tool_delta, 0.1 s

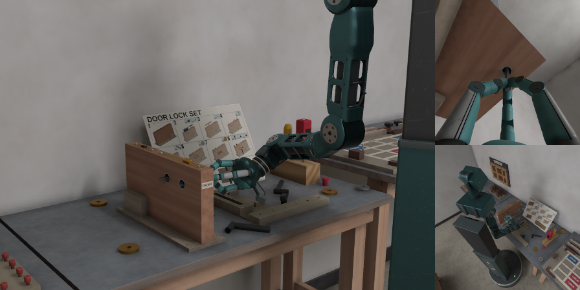R -13 439 1452, -79 -6 -60, 16 -98 -11, 3, tips 0 -8 152, 7 4 152, -10 6 152. Base. Camera 592, 0 23 97, 100 0 0

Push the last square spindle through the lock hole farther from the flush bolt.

R501499511500500500503t499514492i479492486m522487484 B500500500
